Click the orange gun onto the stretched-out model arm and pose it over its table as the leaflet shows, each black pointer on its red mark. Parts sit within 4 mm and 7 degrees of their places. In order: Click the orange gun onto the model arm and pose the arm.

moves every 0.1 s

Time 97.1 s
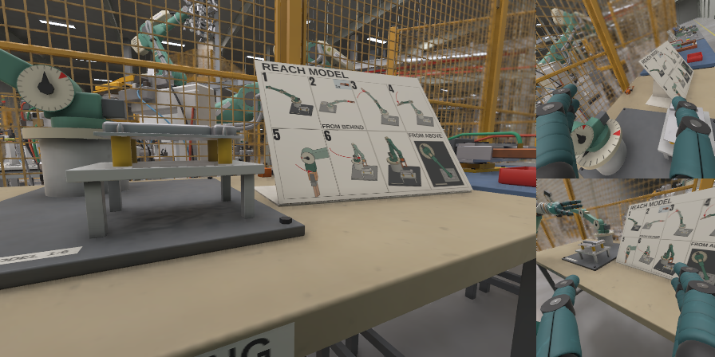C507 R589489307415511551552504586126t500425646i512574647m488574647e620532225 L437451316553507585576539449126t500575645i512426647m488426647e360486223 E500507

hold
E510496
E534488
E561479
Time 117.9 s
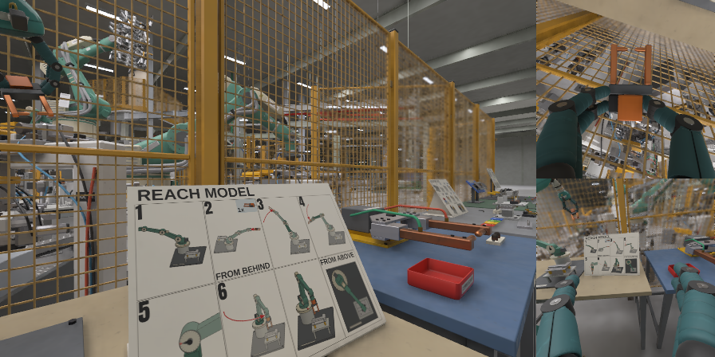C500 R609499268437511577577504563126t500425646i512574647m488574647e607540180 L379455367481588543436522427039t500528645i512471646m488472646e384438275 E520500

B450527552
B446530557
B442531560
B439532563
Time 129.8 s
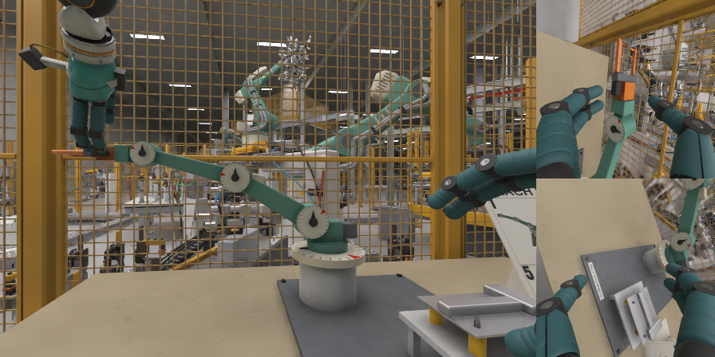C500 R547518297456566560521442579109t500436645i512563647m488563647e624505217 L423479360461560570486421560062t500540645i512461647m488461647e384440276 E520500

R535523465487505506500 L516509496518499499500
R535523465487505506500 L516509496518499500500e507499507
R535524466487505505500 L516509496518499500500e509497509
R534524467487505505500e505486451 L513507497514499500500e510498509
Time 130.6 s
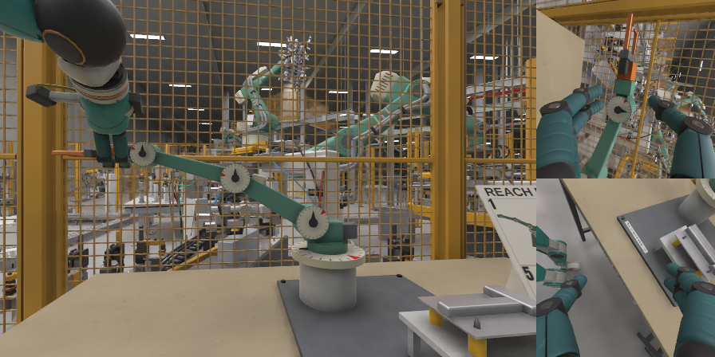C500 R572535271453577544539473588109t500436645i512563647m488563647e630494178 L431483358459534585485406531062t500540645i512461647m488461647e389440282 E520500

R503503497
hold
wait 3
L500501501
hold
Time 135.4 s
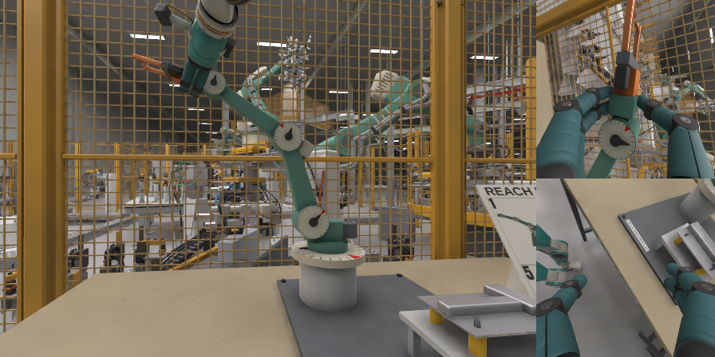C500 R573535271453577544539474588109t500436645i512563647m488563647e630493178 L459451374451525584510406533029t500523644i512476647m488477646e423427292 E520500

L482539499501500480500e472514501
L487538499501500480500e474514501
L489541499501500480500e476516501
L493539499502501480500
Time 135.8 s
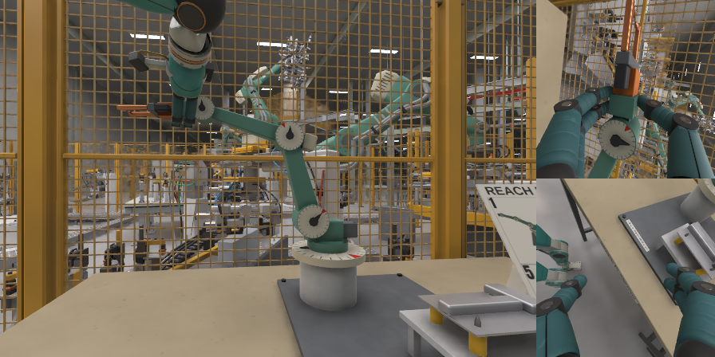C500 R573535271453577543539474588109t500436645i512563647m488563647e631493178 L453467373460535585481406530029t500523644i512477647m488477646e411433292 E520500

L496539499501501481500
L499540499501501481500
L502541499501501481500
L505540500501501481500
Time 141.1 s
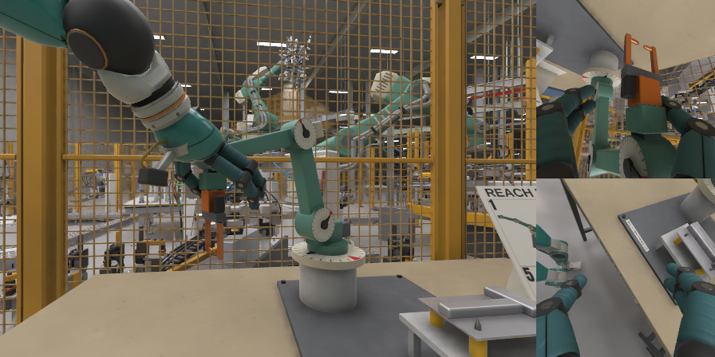C500 R573536271453577543539474588109t500436645i512563647m488563647e630494177 L485507342532569565411500545084t500551646i512450647m488450647e397440288 E520500

L534500457492490504500e548476514
L538498459493491503500t500500499e555476512
L541499464495493503500t500500499e559481510
L544499467496494502500t500501500e562483506
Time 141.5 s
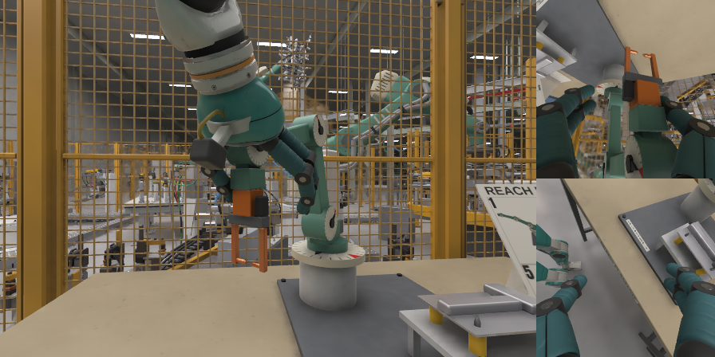C500 R573535271453577543539474588109t500436645i512563647m488563647e631493178 L502506326522576561406499534085t500552645i512450647m488450647e419430293 E520500

L547499471496495501500e561486502
L549499475497497501500t500499501e559491499
L551499479498498501500e556495497
L552499482e555499494
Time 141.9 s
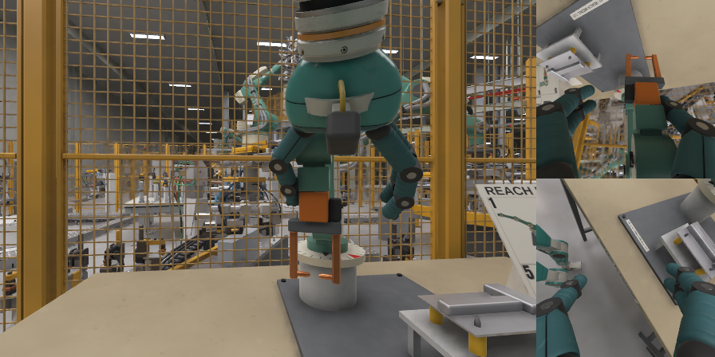C500 R573535271453577544539474588109t500436645i512563647m488563647e631493178 L523506315518579559404499529085t500552646i512450647m488450647e445426293 E520500

L553500486501500499500
L554501490502501499500
L555500495502503499500
L555500499503504499500e544512489
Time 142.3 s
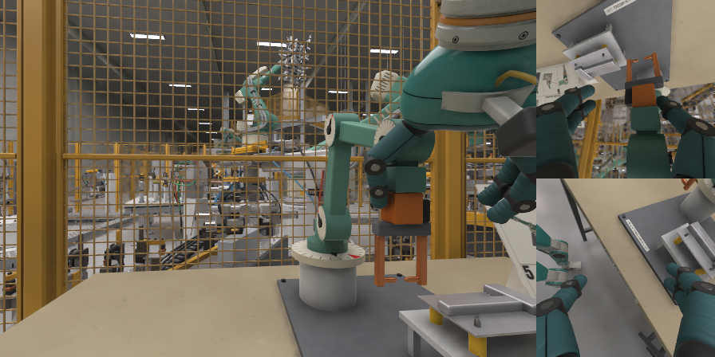C500 R573535271453577543539474588109t500436645i512563647m488563647e631493178 L546506311519578560405499531085t500552646i512450647m488450647e466429290 E520500

L555500503505506498500e540513488
L554500506506507497500e537516489
L550500510506507497500e531518492
L544500513506507497500e525518494
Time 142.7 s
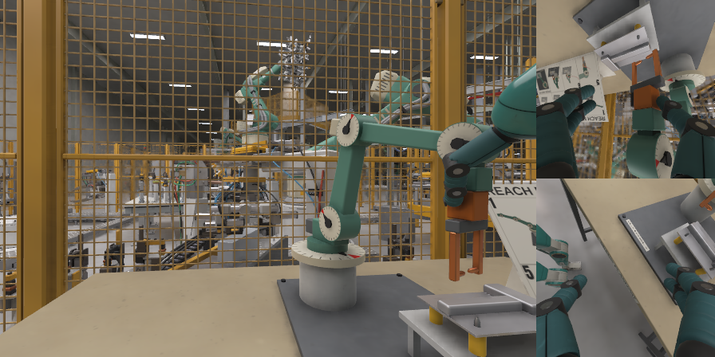C500 R573535271453577543539474588109t500436645i512563647m488563647e630493178 L569506315527572564408499539085t500552646i512450647m488450647e483435286 E520500

L533500512505507497500e517514496
L522500509504505498500
L513500506503503498500
L508501504502502499500
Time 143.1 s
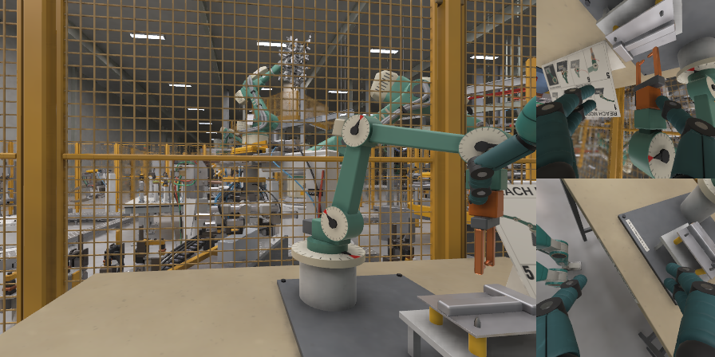C500 R573535271453577543539474588109t500436645i512563647m488563647e630493177 L578506319533568566410500544084t500552646i512450647m488450647e488440284 E520500

L504500503
L502500501500501500500
hold
hold
L501500501
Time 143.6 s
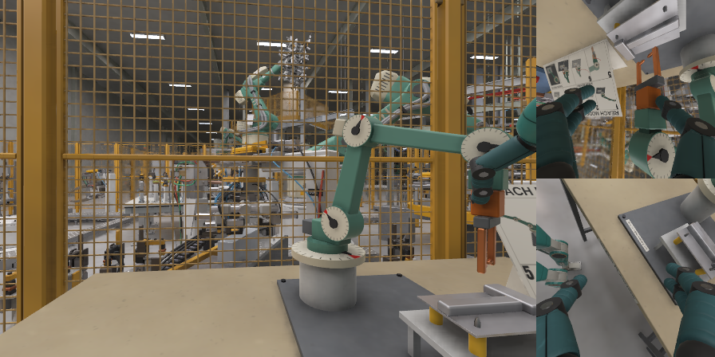C500 R573535271453577544539474588109t500436645i512563647m488563647e631493177 L578506319533568566411500546084t500551646i512450647m488450647e489441284 E520500

L502500502
L502500501
L500499499
L496493493
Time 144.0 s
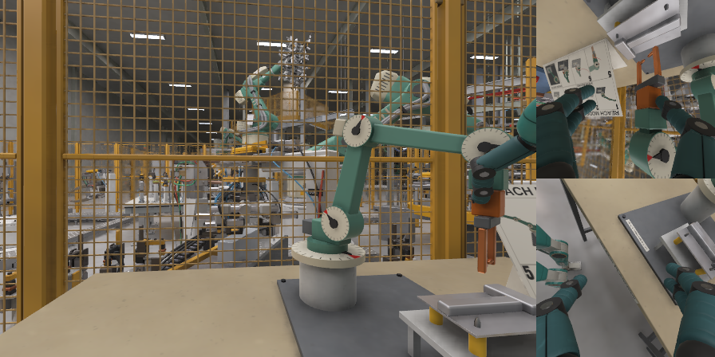C500 R573535271453577544539474588109t500436645i512563647m488563647e630493177 L579506319533568566411500546084t500551646i512450647m488450647e489441284 E520500

L492486486
L487479478
L483475473
L483473471e487474490
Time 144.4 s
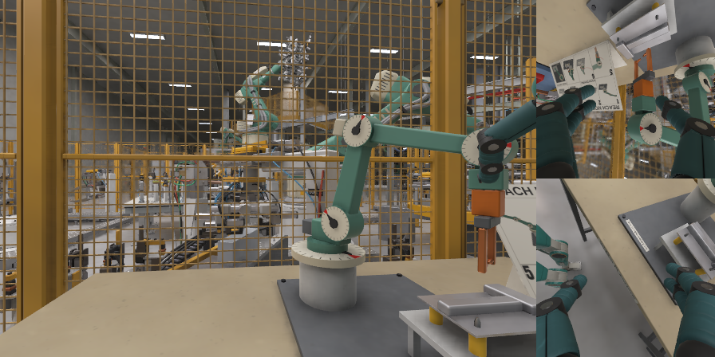C500 R573535271453577544539474588109t500436645i512563647m488563647e630493177 L574498311534567566411500546084t500551646i512450647m488450647e485434282 E520500

L483473472e487474488
L486478477
L491485484
L495493492
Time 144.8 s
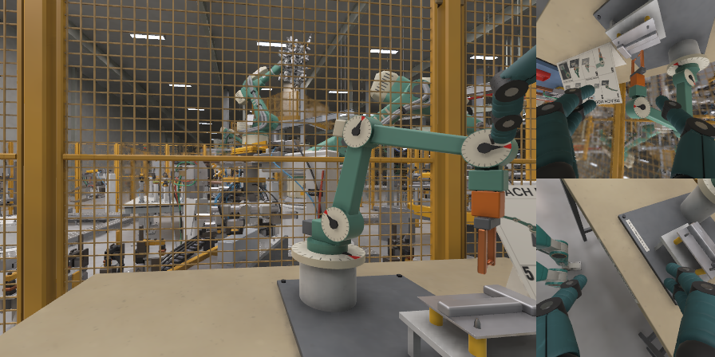C500 R573536271453577544539474588109t500436645i512563647m488563647e630493177 L568489301534568566411500546084t500551646i512450647m488450647e480425279 E520500

L499497498
hold
hold
hold
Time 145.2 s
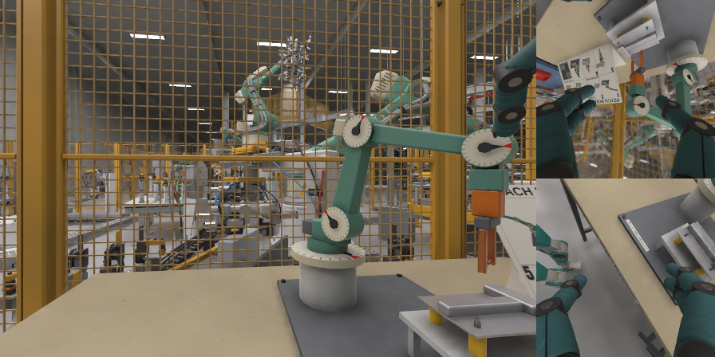C500 R573535271453577544539474588109t500436645i512563647m488563647e630493177 L568488300533568566411499546084t500551646i512450647m488450647e479425278 E520500

hold
hold
hold
hold
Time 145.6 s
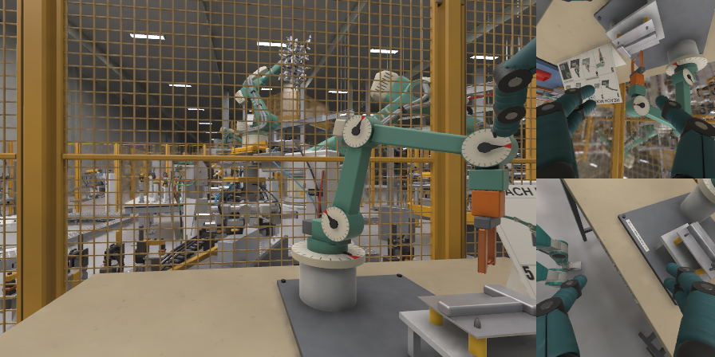C500 R573535271453577544539474588109t500436645i512563647m488563647e630493177 L568488300533568566411499546084t500551646i512450647m488450647e480425278 E520500

hold
hold
hold
hold
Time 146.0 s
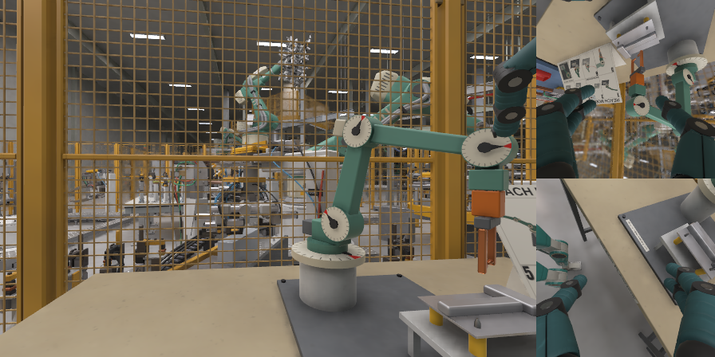C500 R573535271453577544539474588109t500436645i512563647m488563647e630493177 L568488300533568566411499546084t500551646i512450647m488450647e480425278 E520500

done
